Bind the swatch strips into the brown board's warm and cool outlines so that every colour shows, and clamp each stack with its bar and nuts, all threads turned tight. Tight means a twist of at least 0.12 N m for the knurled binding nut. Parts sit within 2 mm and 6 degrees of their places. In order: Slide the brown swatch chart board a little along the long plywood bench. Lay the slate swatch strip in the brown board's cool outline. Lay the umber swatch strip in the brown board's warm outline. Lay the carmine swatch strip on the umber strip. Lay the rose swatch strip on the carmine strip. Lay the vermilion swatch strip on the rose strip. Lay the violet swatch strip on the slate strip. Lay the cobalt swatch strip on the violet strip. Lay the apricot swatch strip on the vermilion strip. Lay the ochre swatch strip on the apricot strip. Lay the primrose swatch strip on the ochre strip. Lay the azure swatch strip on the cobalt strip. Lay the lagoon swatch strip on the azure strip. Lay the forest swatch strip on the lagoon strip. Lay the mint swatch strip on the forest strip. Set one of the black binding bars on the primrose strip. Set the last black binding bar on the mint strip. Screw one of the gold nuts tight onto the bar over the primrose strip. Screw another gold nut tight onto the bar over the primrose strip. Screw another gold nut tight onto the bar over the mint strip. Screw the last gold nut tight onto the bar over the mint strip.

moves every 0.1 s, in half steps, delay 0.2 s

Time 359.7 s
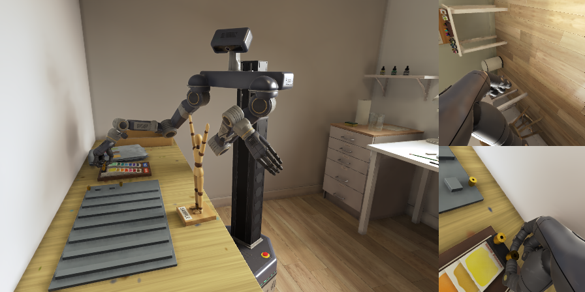C516 R351622566501600500416501445002t516535605i518560607m507543565r490541558l479540553e422589638 L549588497569565531485471594096t515512623i521394624m504394625r487393622l472396602e499589565

R504498498502606501500t502507497i501493497m500501499l500501499
R504498498502606501500i500494497m500501499r500501499
R502498497502606501500t502506497r500501499e463476410
R504498498502578501500t501503499i501497499
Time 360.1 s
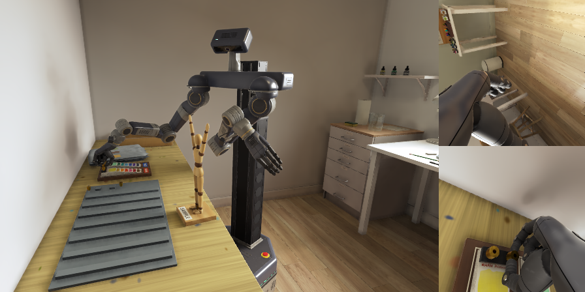C516 R351622566501600500402501521003t517534606i518560607m507544563r490542557l478541551e418590623 L549588497569565531485471595096t515512623i521394624m504394625r487393622l472396602e498589565

Rt501500500i501500500m500499501r500499500
R503498500501478498500t500498500i500502500r500499501
R502498501501430498500t500497500i500503500
R502498501500404500500e529516580
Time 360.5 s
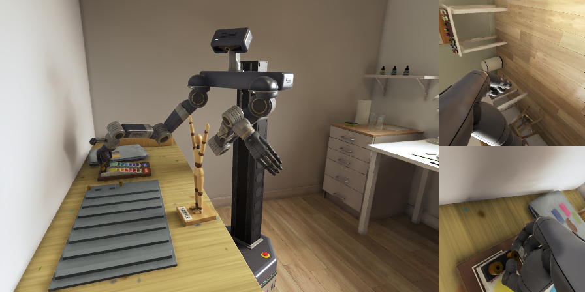C516 R351622566500600500416500554004t517534606i519562608m507544563r490541556l478542551e415588617 L549588496569565531485471594096t515512623i521394624m504394625r487393622l472396602e499589565

R502498501500396500500
R502498501500394500500t500499500m500500503r500500502l500499501e523500575
R502500501498396499500m500500506r500498503l501497503
R499498502498398499500i499500500m500500506r500499506l501498505
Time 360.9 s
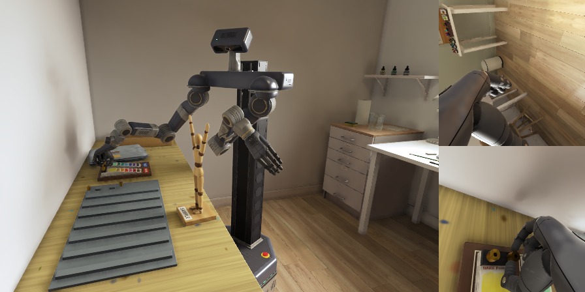C516 R351622566501600501402501481007t517531606i518564608m507544564r490541557l478542551e421590633 L549588497569565531485471594096t515512623i521394624m504394625r487393622l472396602e499589565

R499498502497402500500t500499501m500500506r500499504
R500498500497404500500t501501500i500498499m500500506r500501506l500500506
R500498500500404500500t502508497i502492496m500500502r500501502l500500503
R500496500497428500500t501503499i500498499m500500502r500500503l500500503
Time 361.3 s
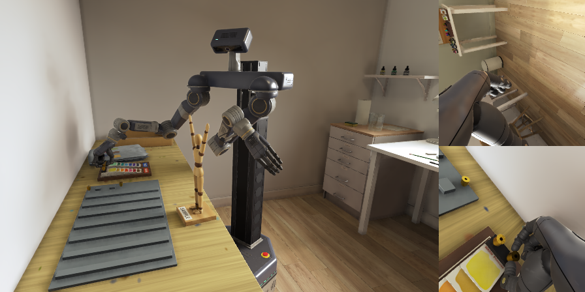C516 R351622566501600501433501425008t517531606i518564608m507544571r490540562l479539556e419585641 L549588497569565531485471594096t515512623i521394624m504394625r487393622l472396602e499589565

R503496500497500500500t501509496i501491496m500500499r500500499l500500499e505508493
R504496501500566500500t501516492i502486492m500500497r500500497l501500497e533536499
R504496501500592500500t502519490i504483490r500500497
R504496501500596500500m500500497r500500497
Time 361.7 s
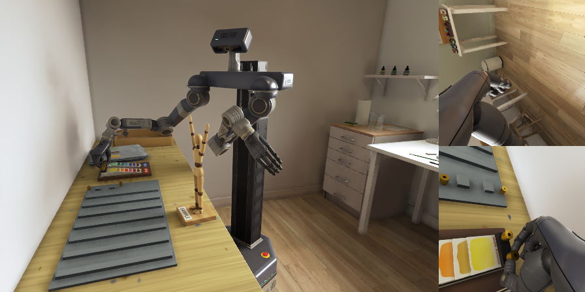C516 R351622566501600500446501416003t517534605i518561607m507544572r490540564l479539558e419585640 L549588497569565531485471594096t515512623i521394624m504394625r487393622l472396602e499589565

R503496500502600501500t503516491i503484491m500500497r500500497l500500498
R503496500502604501500t503514492i503485492m500500497l500500498
R503496500500606503500t503513493i503487493m500500497r500500497l500501498e488508437
R504498498500606503500t503511494i500489494m500500497r500501497l501501498
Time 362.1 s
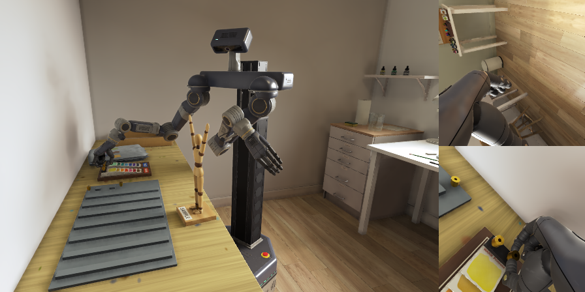C516 R351622566501600500403501475002t516535606i520560607m507544568r490540560l479539555e423592633 L549588497569565531485471594096t515512623i521394624m504394625r487393622l472396602e499589565

R505498496502608501500t503509495i499491495m500500497l500501498e465484419
R503496495500604500500t503507496i499492496
R502496497502570501500t501503498i501496498m500500501r500499500l500499500
R504496498502522501500t499500500i502500500r500499501l500500501
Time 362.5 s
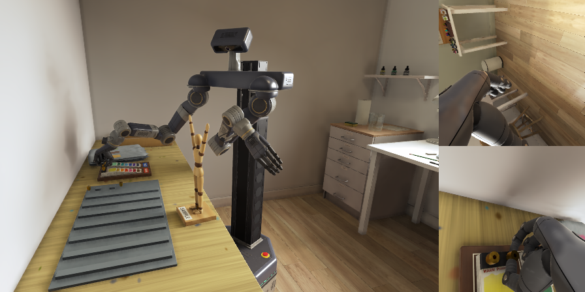C516 R352622566501600500414501551002t517535606i519560607m507544565r491541558l479540552e417589616 L549588496569565531485471594096t515512623i521394624m504394625r487393622l472396602e499589565

R502496501500468500500t499498501i501501500l500500501
R502498501500422500500t500497502i501502500r500500501l500500501e520516566
R502498501500402500500
R500498503500396500500t500499500i501501500
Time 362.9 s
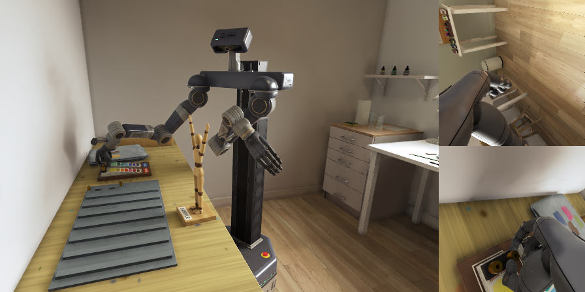C516 R351622566500600500407500536005t516533607i521561608m507544566r491540559l478540553e418591620 L549588496569565531485471594096t515512623i521394624m504394625r487393622l472396602e499589565

R502498501500394500500t501499499i500501500m500500503r500500502l500500502e522498569
R502498501500396500500i498501500m500500505l501499502
R500498500498398499500t501499499m500500506l501498503
R497498500498400499500t501501500i497499500m499500506r499500506l500499505
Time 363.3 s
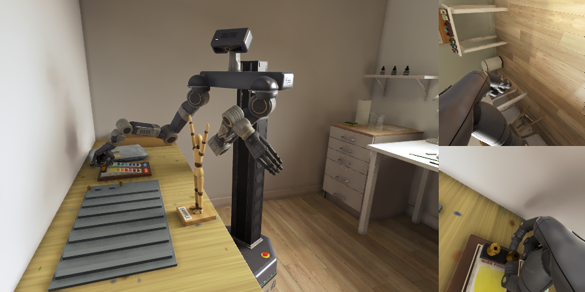C516 R351622566501600501405501468007t517531607i521563608m507544568r491540560l478540554e423591635 L549588497569565531485471594096t515512623i521394624m504394625r487393622l472396602e499589565

R499498502497400500500t501504499i499497499m499500503r499500505l500500504
R500498500497400500500t500501500i498499500m500500502
R501496498497426500500t500504498i500496498
R501494498498466499500t501511495i502489495m500500498r500501498l500501498
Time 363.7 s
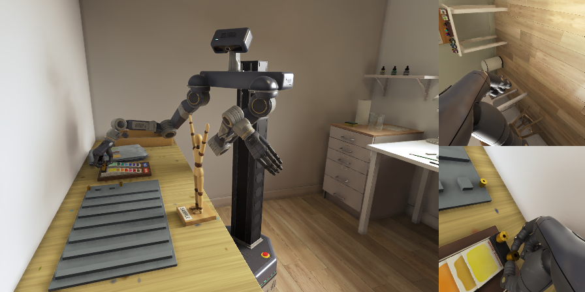C516 R351622566500600501453501412005t518533606i518562608m506544574r490540565l479539559e417583639 L549588497569565531485471594096t515512623i521394624m504394625r487393622l472396602e499589565

R502496501500492500500t502518490i503483490m500500497r500500497l501500497
Rt502514492i503486492
Ri501486493m500500497r500500497l501501497
Rt502513493i499487493m500500497r500500497l501501497
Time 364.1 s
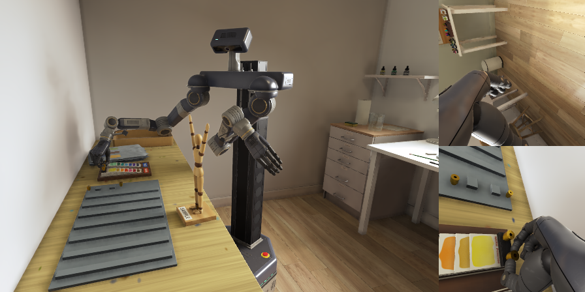C516 R350622566500600500476500403003t517534606i521561607m506544572r490540563l479539558e415581638 L549588496569565531485471594096t515512623i521394624m504394625r487393622l472396602e499589565

R504496501500508500500m500500497
R502498501502544501500t501511494i502489494m500500497r500501497l500500498e518512516
R504500501503578500500t501506496i500493496m500500497l500500498
R504500501500594500500t502506497i499494497m500500497r500501497l500500498
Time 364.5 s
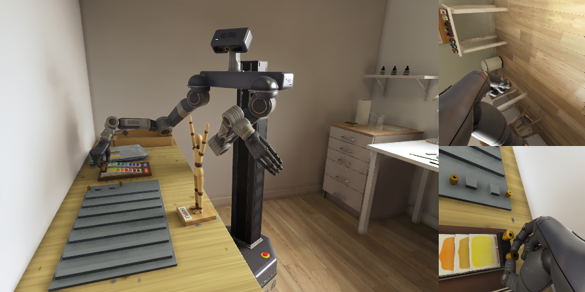C516 R351622566500600500462500407003t517534606i520560608m506544568r490540560l479540554e417582639 L549588496569565531485471594096t515512623i521394624m504394625r487393622l472396602e499589565

R503500500500596500500m500500497l500501498
R503498500500598500500t502507497m500500497r500501498
R506498499502602501500
R504498498502606501500e486510441
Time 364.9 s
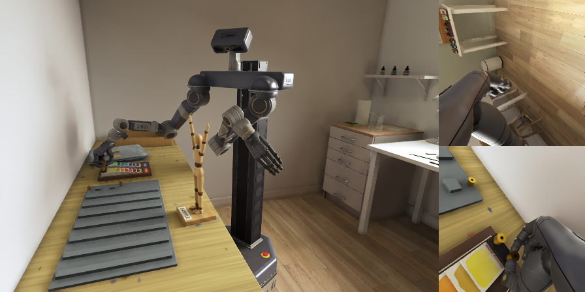C516 R351622566501600500415501447003t517534606i518560607m506544565r490541557l479541552e423590636 L549588497569565531485471594096t515512623i521394624m504394625r487393622l472396602e499589565

R504498498502606501500i501493497m500501499r500501499l500501499
R504498498502606501500
R502498497500604500500i501494497e462476412
R502498497500572500500t501503499i501497499
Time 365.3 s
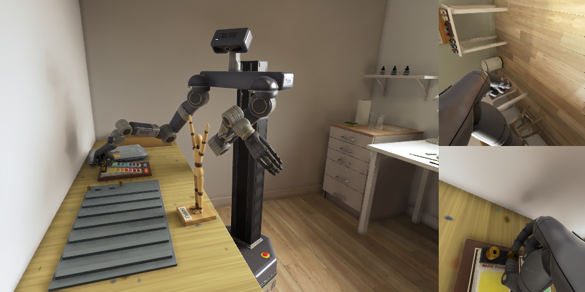C516 R351622566500600500403500523003t517534606i518560607m506544563r490542556l478542551e419591622 L549588497569565531485471595096t515512623i521394624m504394625r487393622l472396602e499589565

Rt501500500i500501500m500499501r500499501l500499501
R503498500501474498500t501498500i500502500
R502498501501426498500t500497501i499503500
R503498502501402498500e529516580
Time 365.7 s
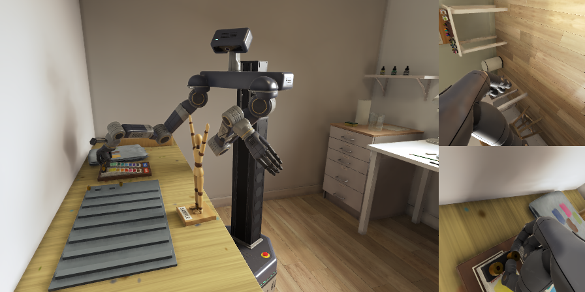C516 R351622566500600500415500553004t518533606i518561608m506544563r490542557l478541551e416589616 L549588496569565531485471594096t515512623i521394624m504394625r487393622l472396602e499589565

R503498502500396500500t500499500
R502500501500394500500m500500501r500500501e522500572
R500500500500394500500t500499499m500500505r500498503l500500503
R500498500498398499500t500499500m500500506r500499506l501499503
